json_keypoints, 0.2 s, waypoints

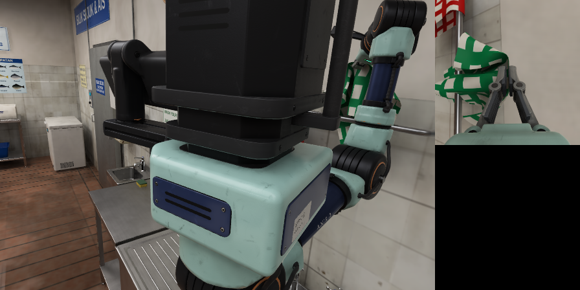R -23 -602 1022, 36 -88 -31, -15 -38 91, 3. Base. Camera -154 267 985, 55 -79 -27, -82 -58 4
{"arm": {"points": [-66.5, -496.4, 1058.6, -21.1, -597.5, 1011.4, -24.4, -606.1, 1032.0]}, "base": [0.0, 0.0, 0.000]}

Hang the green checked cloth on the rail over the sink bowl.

{"arm": {"points": [-57.0, -467.8, 1045.7, -9.5, -564.5, 991.3, -13.6, -575.9, 1014.0]}, "base": [0.1, 0.0, 0.000]}
